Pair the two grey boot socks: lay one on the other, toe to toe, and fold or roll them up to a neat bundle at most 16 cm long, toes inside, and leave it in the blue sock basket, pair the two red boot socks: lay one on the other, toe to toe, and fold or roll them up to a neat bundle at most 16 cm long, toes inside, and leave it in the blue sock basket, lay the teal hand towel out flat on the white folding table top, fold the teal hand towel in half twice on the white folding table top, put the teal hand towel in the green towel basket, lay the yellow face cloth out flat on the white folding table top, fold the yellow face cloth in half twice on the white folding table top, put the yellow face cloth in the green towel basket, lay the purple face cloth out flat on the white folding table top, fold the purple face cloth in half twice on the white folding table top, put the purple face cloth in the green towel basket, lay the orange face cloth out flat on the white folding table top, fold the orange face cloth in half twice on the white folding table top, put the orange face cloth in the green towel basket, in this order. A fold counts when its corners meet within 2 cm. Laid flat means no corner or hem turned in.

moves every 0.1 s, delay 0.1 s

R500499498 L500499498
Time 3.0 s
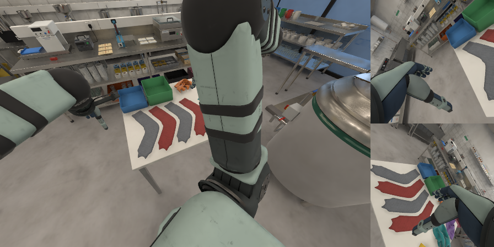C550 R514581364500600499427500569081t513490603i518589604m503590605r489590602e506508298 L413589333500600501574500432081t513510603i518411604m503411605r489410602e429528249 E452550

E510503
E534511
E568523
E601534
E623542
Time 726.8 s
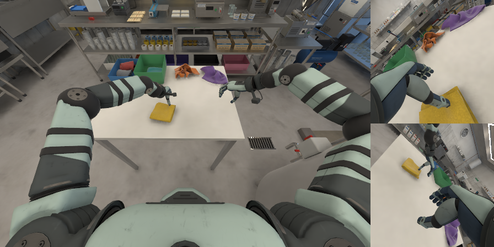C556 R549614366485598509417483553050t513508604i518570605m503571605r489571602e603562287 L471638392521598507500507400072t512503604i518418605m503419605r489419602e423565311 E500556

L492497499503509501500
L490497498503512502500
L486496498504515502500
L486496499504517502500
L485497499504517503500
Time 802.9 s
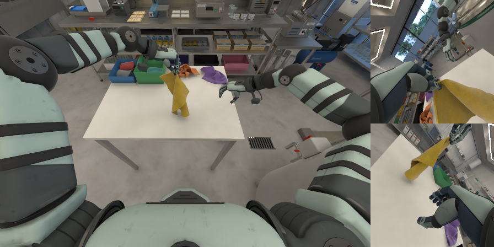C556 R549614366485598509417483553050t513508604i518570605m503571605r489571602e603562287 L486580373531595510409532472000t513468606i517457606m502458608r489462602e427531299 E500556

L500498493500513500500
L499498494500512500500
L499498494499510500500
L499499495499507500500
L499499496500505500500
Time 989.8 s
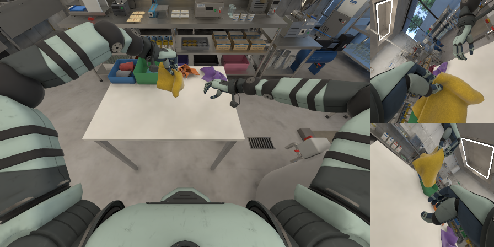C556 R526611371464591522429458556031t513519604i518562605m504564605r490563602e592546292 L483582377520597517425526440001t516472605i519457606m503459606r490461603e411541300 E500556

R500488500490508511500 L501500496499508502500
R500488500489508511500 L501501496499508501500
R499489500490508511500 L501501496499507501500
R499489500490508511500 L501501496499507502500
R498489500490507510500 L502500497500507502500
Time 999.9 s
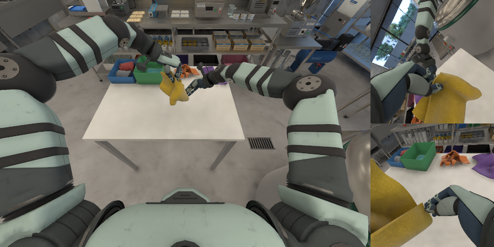C556 R499614379422557473499542591000t512538605i518542606m504539606r490538602e568553307 L485584366514599503402514484000t517472605i519457606m503460606r490462602e419538301 E500556

hold
Ri501486494
hold
hold
hold
Ri502488495
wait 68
R503498498500500501500t501519492m498495497r500501500 L499499498500502500500
R507496499500499501500t500508497i500497499m498503500r499508501 L498499498500503500500
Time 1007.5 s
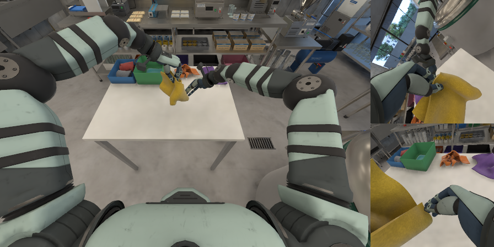C556 R499614379422557473499542591000t513537605i517543606m506538606r490538602e568553307 L485584366514599503402514484000t517472605i519457606m503460606r490462603e419538301 E500556

R513494499500499502500t500488500i501512501m498517501r499521502 L497500498500506500500
R518492499501499503500t501476500i501521500m500527501r499525501 L496500498500509500500
R522491498501498504500m500523499r500517500 L495500498500511500500
R522490496502497504500t500483499i500514499r501507498 L495500497500512500500
R517492494502498505500m500505499r501505499 L494500497500513500500
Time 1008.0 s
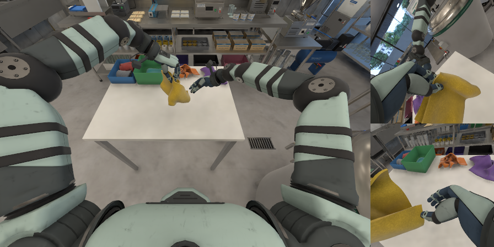C556 R507610379420553471494541591032t513518605i518562606m503562606r489562603e574553305 L483584366514599501401514498000t517472605i519457606m503460605r490462603e421538302 E500556

R511493492502498505500 L494499497500513500500
R507495491502497505500 L494499497500513501500
R505495490502497505500e513509496 L494500497499513501500
R504497489503497505500 L495500497500514500500
R503497489503497505500 L496500497500514500500
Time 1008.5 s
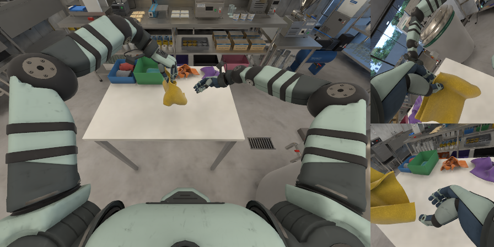C556 R512607375417547470487537592040t513513604i518566606m503565605r489566602e582554302 L480584365513599497403514522000t518471605i519457606m503461605r490462602e428540304 E500556

R502497489503497505500 L495499497500514500500
R502497489503497505500 L495499497500513500500
R502498489503497505500 L495500497500513500500e521515509
R501498488503496505500 L495500496500514500500e523517509
R501499489502497504500 L496499496500512500500
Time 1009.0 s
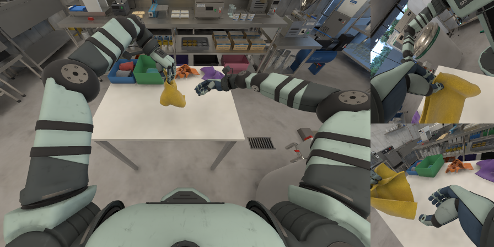C556 R513606369415541468479529593040t513513604i518566606m503565605r489566602e589557299 L477584365512599494412514546000t518471605i519457606m503461605r490462603e436544308 E500556

R500499490502497504500 L497500497500510500500
R500499493 L497500497500507500500
R499500495501499502500 L498500496500505500500
hold
hold
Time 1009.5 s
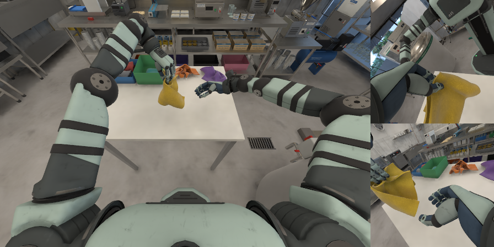C556 R513606366414538466474525593040t513513604i518566606m503565605r489566602e592559297 L476584364511599492420514558000t519471605i519457606m503461605r490462603e443551310 E500556

hold
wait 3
R499499498
hold
R499499499
R499499499
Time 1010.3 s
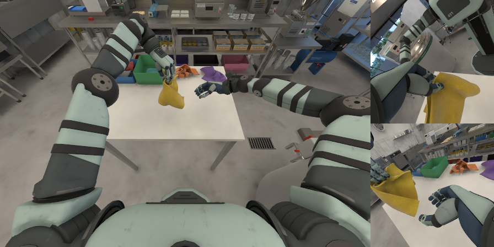C556 R513606366414538466474525593040t513513604i518566606m503565605r489566602e592560297 L476584364511599492420514558000t519471605i519457606m503461605r490462603e443551311 E500556

hold
hold
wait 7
R498500499498500500500t500497500i500503500m500504500r500503500
R497501500496500501500
R494502501493500501500
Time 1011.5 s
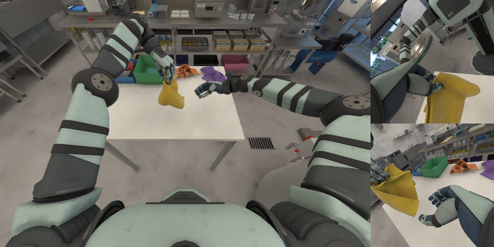C556 R513606366414537465474526593041t513513604i518566606m503566605r489567602e592560297 L476584364511599492420514558000t519471605i519457606m503461605r490462603e443551311 E500556

R492504502490500502500
R490506502486501502500
R490507502484501503500
R489506503484501503500
R489507503484501503500
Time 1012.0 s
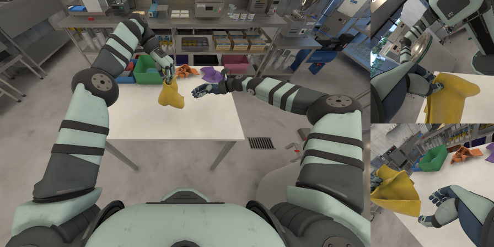C556 R509608367412526459473544586046t513510604i518569606m503569605r489569602e587563301 L476584364511599492420514558000t519471605i519457606m503461605r490462603e443551310 E500556

R489506502484501503500
R489506502484500503500
R490505502486500503500
R491506501487501502500
R494503501491501501500
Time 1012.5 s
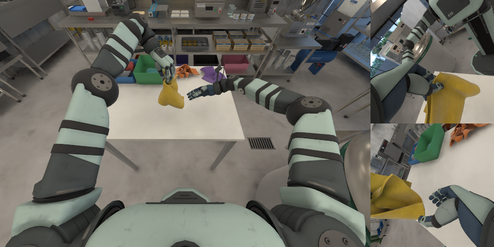C556 R504611369411508455470565570046t513510604i518569606m503569605r489569602e579570306 L476584364511599492420514558000t519471605i519457606m503461605r490462603e443551310 E500556

R496501500495500501500
R498500499498500501500
hold
hold
hold
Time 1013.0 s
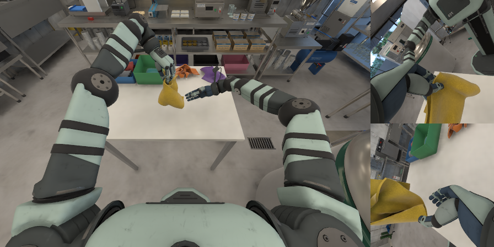C556 R502612370410502456470571564046t513510604i518569606m503569605r489569602e577572307 L476584364511599492420514558000t519471605i519457606m503461605r490462603e443551310 E500556

R498499498
R496499497 L499500497
R493499495
R491499493
R490499493
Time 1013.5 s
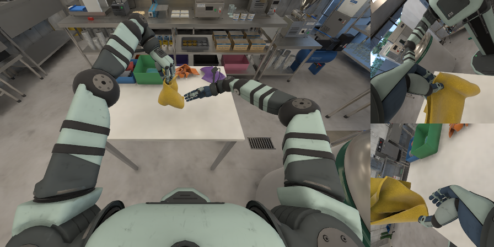C556 R500612369410502456470571564046t513510604i518569606m503569605r489569602e577572307 L476584364511599492420514558000t519471605i519457606m503461605r490462603e443551311 E500556

R489500493
R488500492
R487500492
R488499493
R490499493
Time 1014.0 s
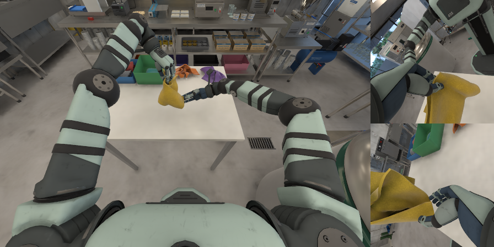C556 R494613366410502456470571564046t513510604i518569606m503569605r489569602e576571307 L476584364511599492420514558000t519471605i519457606m503461605r490462603e443551311 E500556

R493499495
R495499496
hold
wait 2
Rt500504500i500497500m500496500r500496500
Rt500506500i500495500m500495500r500495500
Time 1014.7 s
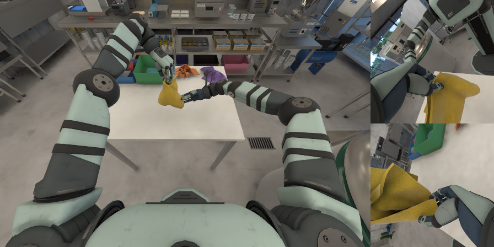C556 R491612365410502456470571564046t513510604i518569606m503569605r489569602e576571307 L476584364511599492420514558000t519471605i519457606m503461605r490462603e443551311 E500556

Rm500495500r500495500
Rt500505500i500495500m500495500r500495500
Ri500494500m500495500r500494500
Rt500503500i500494500m500495500r500494500
Rt500503500i500494500m500495500r500494500
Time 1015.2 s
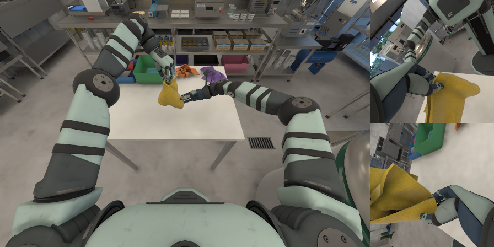C556 R491612365410502456470571564031t513517604i518561606m503561605r489560602e576571307 L476584364511599492420514558000t519471605i519457606m503461605r490462603e443551311 E500556

Rt500503500i500494500m500495500r500494500
Rt500504500i500494500m500495500r500494500
Rt500504500i500494500m500495500r500494500
Rt500504500i500494500m500495500r500494500
Rt500504500i500494500m500495500r500494500
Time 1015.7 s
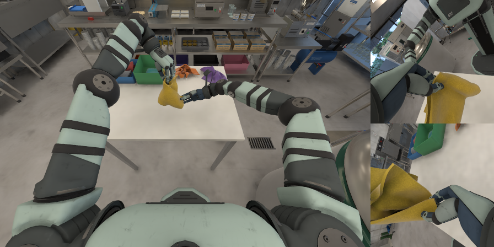C556 R491612365410502456470571564018t513522604i518552606m503553605r489551603e576571307 L476584364511599492420514558000t519471605i519457606m503461605r490462603e443551311 E500556

Rt500504500i500493500m500495500r500494500
Rt500504500i500493500m500495500r500494500
Rt500504500i500493499m500495500r500494499
Rt500505500i500493498m500494500r500494499
Rt499505500m500494500r500495500
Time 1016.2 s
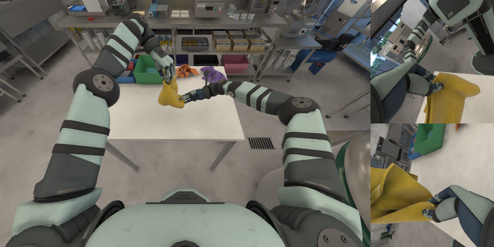C556 R491612365410502456470571564005t513527604i518543606m503546606r489542602e576571307 L476584364511599492420514558000t519471605i519457606m503461605r490462603e443551311 E500556

Rt499506500m500494500
Rt500507500m500494500
Rt500506498i499497499m501498499
Rt501514495i498492497m501495497
Rt502521492i498488495m501493496
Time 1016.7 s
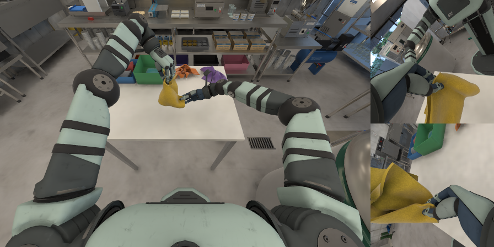C556 R491612365410502456470571564001t512528606i518542605m503541606r489539603e576571307 L476584364511599492420514558000t519471605i519457606m503461605r490462603e443551311 E500556

Rt502522492i498487495
hold
hold
Rt503521492
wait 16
R501499499502500499500 L499500496500499500500
R502497499504501499500 L499500496500497500500
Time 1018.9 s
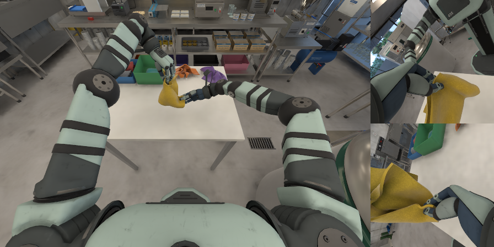C556 R491612365410502456470571564000t512530605i520539605m502540606r489538603e576571307 L476584364511599492420514558000t519471605i519457606m503461605r490462603e443551311 E500556

R505494500507501498500 L499501497500493500500
R508492500510501497500 L498502497500491499500
R510490501514502496500 L498503497500488499500
R510489501516502495500 L498503497500487499500
R511487501517502495500 L498503498500486500500
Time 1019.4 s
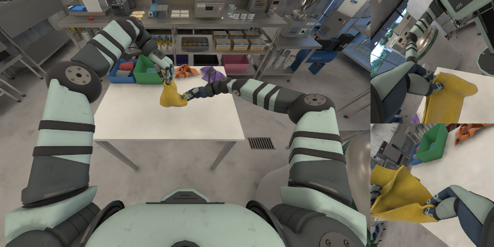C556 R495610366410515459475559577000t512530605i520539605m502540606r489538603e580566305 L476586364513599493412515544000t518471605i519457606m503461605r490462602e436546308 E500556

R510487501516501495500 L498502499501486500500
R510487502516502495500 L499502499501486499500
R509487501516502496500 L499503499500486499500
R508487501516502496500 L498503500500486499500
R508487501517502495500 L499502500500486499500
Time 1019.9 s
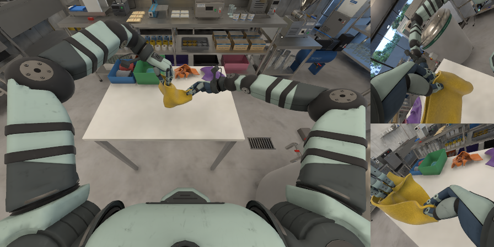C556 R500604367411534469482536592000t512530605i520539605m502540606r489538603e585558301 L475587365516599497403516520000t518471605i519457606m503461605r490462602e425541305 E500556

R507487501517502495500 L499502500500486499500
R506486500516501495500 L499503499500486499500
R505486500515501495500 L499503499500486499500
R504486500515500494500e504492494 L499502500500487499500
R504486500515499492500e502491495 L499502500501488499500
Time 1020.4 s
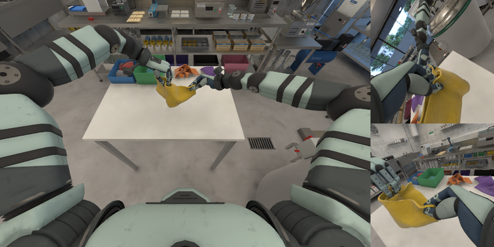C556 R504597369415549484487509599000t512531605i520540605m502540606r489538603e589552297 L475589366518598501402518495000t517471605i519457606m503460605r490462602e415542301 E500556

R504485500514498490500e499488496 L499503500501489499500
R503485500513498489500 L500502501501490499500e491508499
R502485501513498488500 L500502501500490499500
R502485501513497488500m502493496 L500503501500490499500
R502484501513497489500 L500502501501490499500
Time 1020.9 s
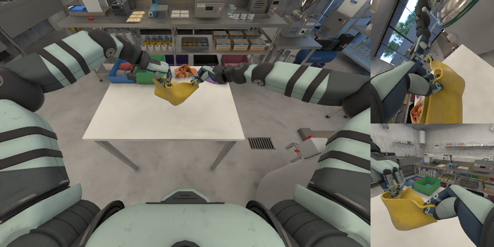C556 R506590370426568496483488598000t512531605i520540605m502540606r489538603e589545294 L475590367519598505405520476000t517471605i519457606m503460606r490462602e408544299 E500556

R502485501512498489500 L501502501501490499500
R502484501512498489500 L501502501501490499500
R502484502513497489500 L502502501501490499500
R501484502513497489500 L502502501501489499500
R500484502513498489500 L502502502501489499500
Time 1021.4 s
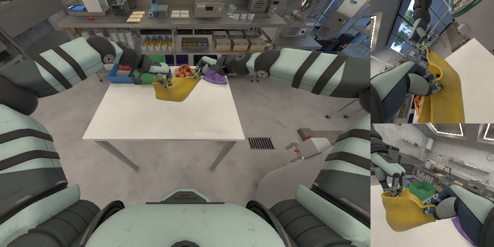C556 R508583372442581509474470592000t513531605i520540605m505540606r489538603e586537291 L475592368519598510411522459000t516471605i519457606m503459606r490462602e404546298 E500556

R500483502513498489500 L502502502501490499500
R500484502513497488500 L501501502501490499500
R500483502513497488500 L502501502501490499500
R499483502512498489500 L502501502501490499500
R499483502513498489500 L502502502500490499500
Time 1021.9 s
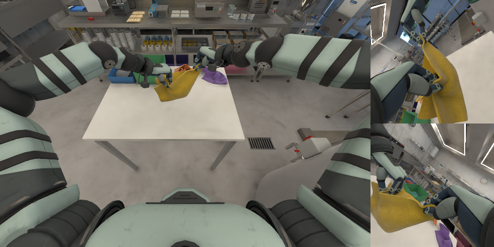C556 R508575374459587527461457582000t513531605i520540605m505540606r489538603e582530288 L477593370519597515421524443001t516471605i519456606m503459606r490462602e403546297 E500556

R499485502512498490500 L502502502500491499500
R499486501510498492500 L502502502501492499500
R500489501507499494500 L501502501501494499500
R500492500505499496500 L500502499500497500500
hold
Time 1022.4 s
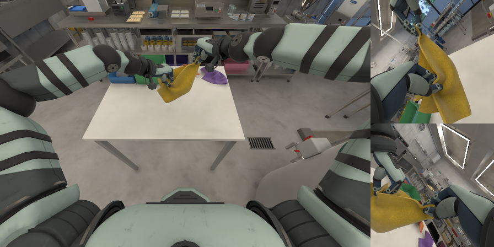C556 R507569376471587540452450572000t513531605i520540605m505541606r489538603e578524285 L478594372519596518431527433001t516471605i519456606m503459606r490462602e403546297 E500556

L499501499
hold
hold
hold
hold
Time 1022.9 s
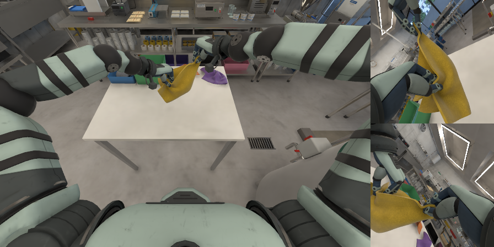C556 R507568376472587541451450571000t513531605i520540605m505541606r489538603e578524285 L478593372519596518431527433001t516471605i519456606m503459606r490462602e403546297 E500556

hold
hold
L500499499500500500500
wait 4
Lt499480492i497513495m501504497r499497500
Lt498496497i499498499m500492499r499488501
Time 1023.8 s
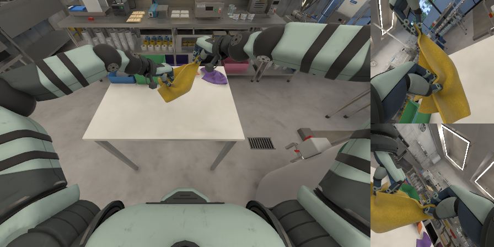C556 R507568376472587541451450571000t513531605i520540605m505541606r489538603e578524285 L478593372520596518431527433001t516471605i519456606m503459606r490462602e403546297 E500556

Lt497511499i499484500m500483500r498474502
Lt497517500i501480499m500481500r499477500
Lt497518500i500479497m501485499r501484499
Lt499510500i500489498m500489499r502493498
Lt500503500m500494500
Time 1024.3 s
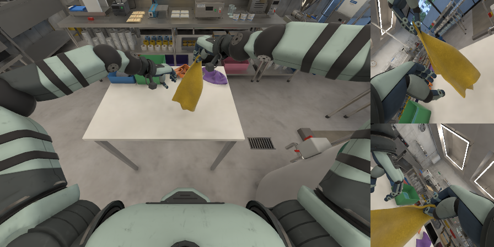C556 R508568376472586541451450572000t513531605i520540605m505540606r489538603e578524285 L478594372519596518431526433037t513486605i518435605m503439605r489436603e403546297 E500556

hold
hold
Li500501501
hold
hold
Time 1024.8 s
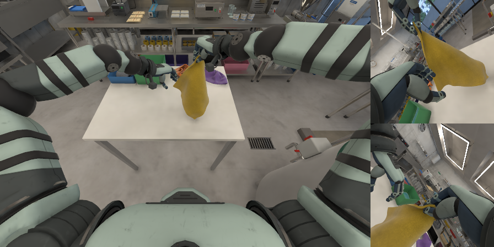C556 R508568376472586541451450572000t513531605i520540605m505540606r489538603e578524285 L478593372519596518431526433041t513487605i517434605m503434606r490434602e403546297 E500556

hold
hold
hold
hold
hold
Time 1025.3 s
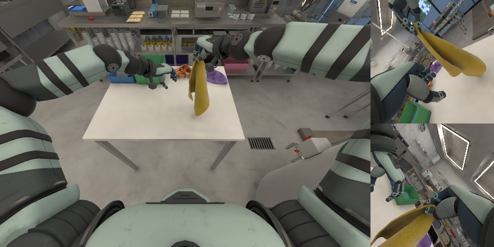C556 R508568376472586541451450572000t513531605i520540605m505540606r489538603e578524285 L478593372519596518431526433041t513487605i517434606m503434606r490434602e403546297 E500556

hold
hold
hold
hold
hold
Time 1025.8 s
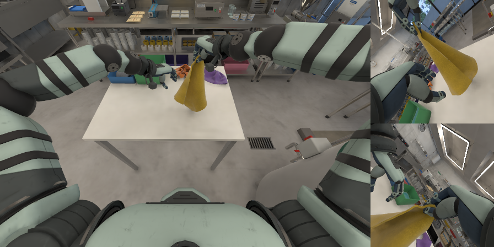C556 R508568376472586541451450572000t513531605i520540605m505540606r489538603e578524285 L478593372519596518431526433041t513487605i517434606m503434606r490434602e403546297 E500556

hold
hold
hold
hold
L496498497501500500500
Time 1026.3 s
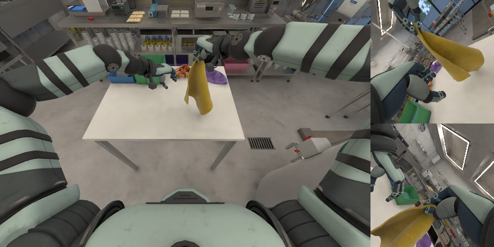C556 R508568376472586541451450572000t513531605i520540605m505540606r489538603e578524285 L478593372519596518431526433041t513487605i517434606m503434606r490434602e403546297 E500556

L491495496502500499500
L483491494503499497500
L477489492505500495500
L473494490506503493500
L472502489507506492500
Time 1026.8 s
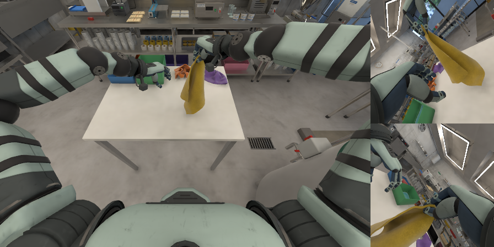C556 R508568376471586541451450572000t513531605i520540605m505540606r489538603e578524285 L470590370524594524432534435041t513487605i517434606m503434606r490434602e396547292 E500556

L471512489507507491500
L473519489507508491500
L476525490507508491500
L480528491506507492500
L486523493505505494500
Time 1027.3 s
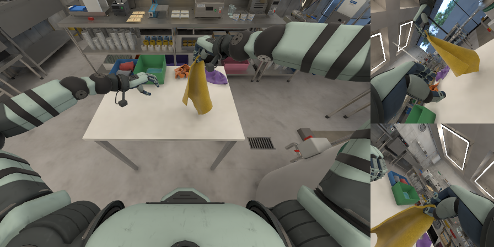C556 R508568376472587541451450572000t513531605i520540605m505540606r489538603e578524285 L457599365542585531432552449041t513487605i517435606m503434606r490434602e382560281 E500556

L492516495503503496500
L497508497
hold
hold
hold
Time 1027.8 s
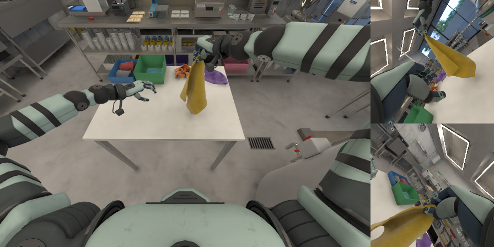C556 R508568376472587541451450572000t513531605i520540605m505540606r489538603e578524285 L453605364547582532432557454041t513487605i517435606m503434606r490434602e379566278 E500556

hold
hold
L502499500
hold
L501499499
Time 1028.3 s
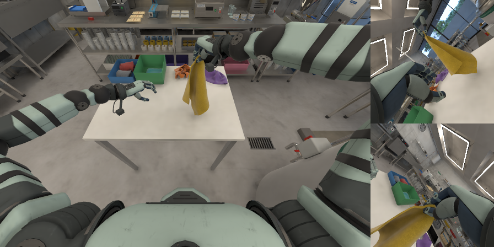C556 R508568376472587541451450572000t513531605i520540605m505540606r489538603e578524285 L454605364547582532432557453041t513487605i517435606m503434606r490434602e379566279 E500556

hold
hold
hold
hold
hold
